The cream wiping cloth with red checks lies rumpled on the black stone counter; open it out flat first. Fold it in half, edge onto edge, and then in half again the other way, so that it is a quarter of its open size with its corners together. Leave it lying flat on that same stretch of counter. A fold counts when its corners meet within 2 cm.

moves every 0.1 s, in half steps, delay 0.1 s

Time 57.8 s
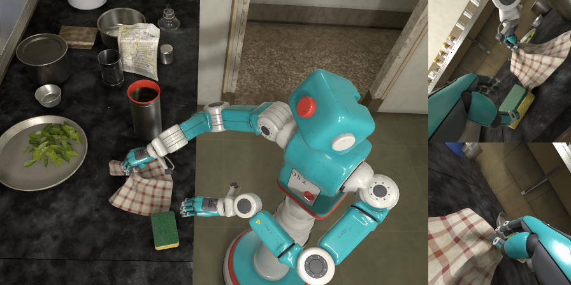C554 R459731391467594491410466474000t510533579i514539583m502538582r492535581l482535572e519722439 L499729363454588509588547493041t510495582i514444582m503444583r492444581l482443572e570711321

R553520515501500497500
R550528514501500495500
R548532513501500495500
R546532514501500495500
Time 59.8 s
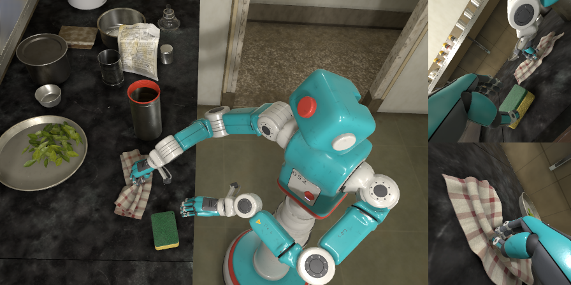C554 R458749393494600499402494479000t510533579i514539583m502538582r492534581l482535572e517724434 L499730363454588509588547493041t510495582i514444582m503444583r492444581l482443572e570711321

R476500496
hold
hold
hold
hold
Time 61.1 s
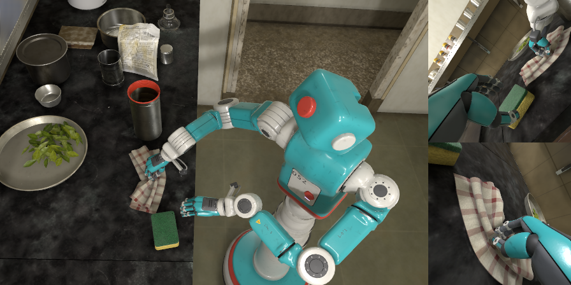C554 R474749399498600499406498467000t510533579i514539583m502538582r492534581l482535572e528724445 L499730363454588509588547493041t510495582i514444582m503444583r492444581l482443572e570711321

R568500508501486497500
R567500506501488497500
R560500506501490497500
R547496504502492499500
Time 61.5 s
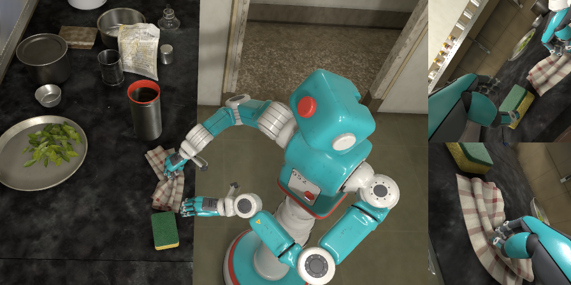C554 R488749400500600499409500458000t510533579i514539583m502538582r492534581l482535572e537725449 L499729363454588509588547493041t510495582i514444582m503444583r492444581l482443572e570711321

R523480500501496497500
R501462497502500496500
R485448495502502496500
R481442495502502496500e446470495
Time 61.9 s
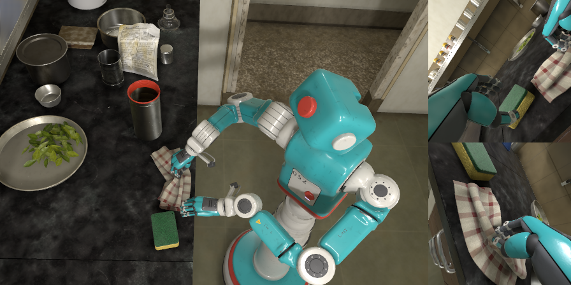C554 R489742400502600501410502457000t510533579i514539583m502538582r492534581l482535572e533722450 L499730363454588509588547493041t510495582i514444582m503444583r492444581l482443572e570711321

R481444495502504496500
R478450495
R470474493498504504500
R459500490496506509500
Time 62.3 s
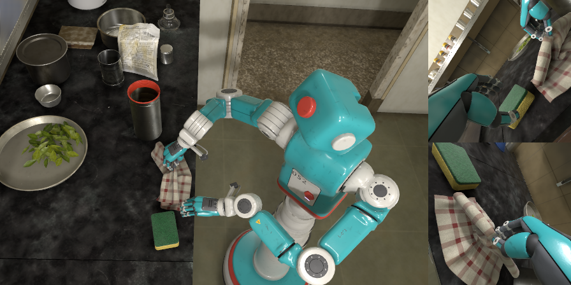C554 R483733398503600501409503459000t510533579i514539583m502538582r492534581l482535572e524717448 L499729363454588509588547493041t510495582i514444582m503444583r492444581l482443572e570711321

R453514489496506512500
R453518489494504513500
R459516490496504512500
R467514492496504509500
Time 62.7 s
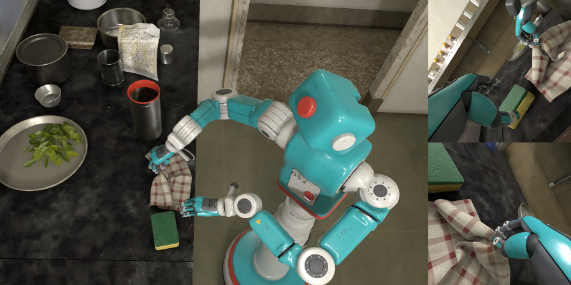C554 R473736396495600498407494463000t510533579i514539583m502538582r492534581l482535572e521716446 L499730363454588509588547493041t510495582i514444582m503444583r492444581l482443572e570711321

R481508495
hold
hold
hold
R497514499
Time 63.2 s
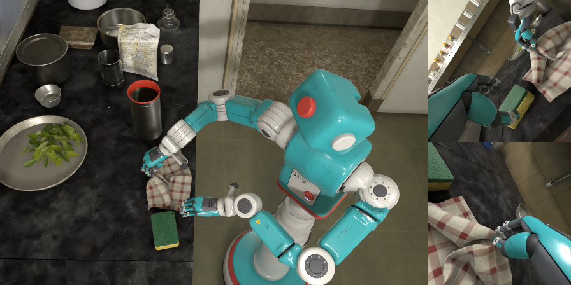C554 R470738395493600497407492464000t510533579i514539583m502538582r492534581l482535572e520716446 L499729363454588509588547493041t510495582i514444582m503444583r492444581l482443572e570711321

R492532498501500497500
R492538498502500496500t502509495i499490496m500497498r500501500l500502500
R493532500502500496500t501495501i500499499m500502500r500507500l499507500
R497518499t500484503i500506500m500507501r500511500l500510500
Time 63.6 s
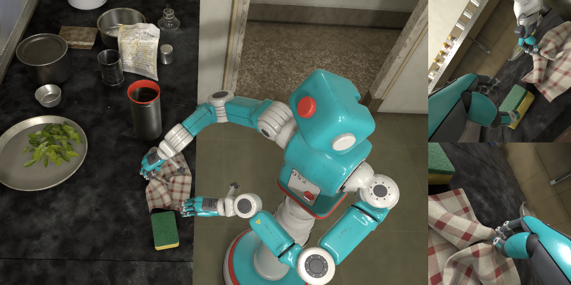C554 R468744395495600498407494464000t509533579i513539583m502538582r492535581l482536572e520717444 L499730363454588509588547493041t510495582i514444582m503444583r492444581l482443572e570711321

Rt501482503i500507500m501508501
Rt500485502r500506500l500506500
R503498501t500494500m500502500l501503500
Rt500499500
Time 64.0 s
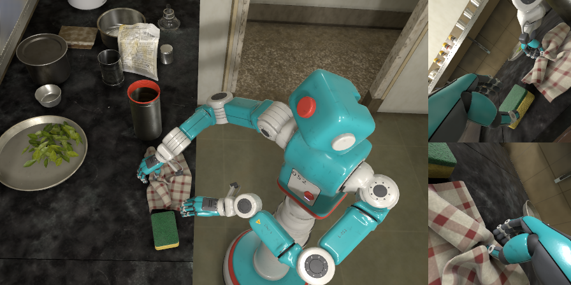C554 R467746395495600498407495464020t510516582i513546582m503546583r492545581l481546572e520718444 L499729363454588509588547493041t510495582i514444582m503444583r492444581l482443572e570711321

Rt500496500i500505500m500505500r500505500l500506500
R503496501
R503490501t500494500i500505500m500506500r500506500l500506500
R503472501t500494500i500505500m500505500r500506500l500505500
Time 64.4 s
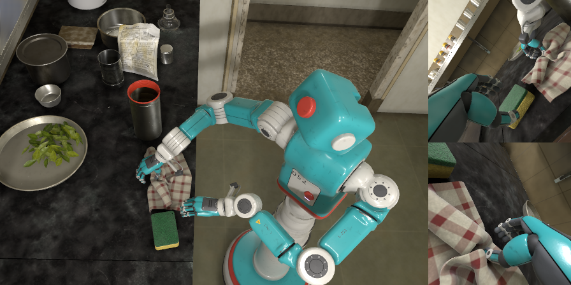C554 R467745395495600498407495464030t510512582i513551583m503551583r492551581l482552572e520717444 L499730363454588509588547493041t510495582i514444582m503444583r492444581l482443572e570711321

R507456503500498500500l500504500 Lt500494500i500505500m500505500r500505500l500505500
R512454516500492500500 L499502510500504496500
R520462533501484497500 L494506520498508489500t500494500i500505500m500505500r500505500l500504500
R530472550502474496500 L492510528499510487500i500501500m500501500r500504500l500503500
